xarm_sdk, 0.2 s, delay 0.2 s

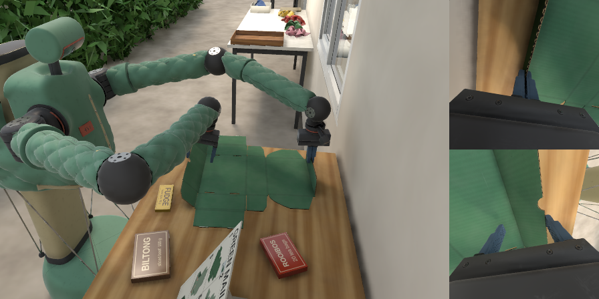R 596 -19 50, -19 -2 -98, -98 -9 19, 83. L 1015 18 59, 2 0 -100, -100 -10 -2, 2. Base. Camera 869 -1055 753, -14 83 -53, 99 17 0
right.set_servo_cartesian([595.6, -19.5, 50.0, 169.1, -0.2, -84.6])
right.set_gripper_position(638)
left.set_servo_cartesian([1014.8, 18.3, 59.2, -179.0, 0.0, -84.4])
left.set_gripper_position(15)
base.move(0.0, 0.0, 0.0)

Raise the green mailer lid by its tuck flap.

right.set_servo_cartesian([608.3, -18.4, 74.0, 180.1, 0.0, -84.6])
right.set_gripper_position(231)
left.set_servo_cartesian([1011.7, 17.3, 55.4, -179.8, 0.2, -84.6])
left.set_gripper_position(0)
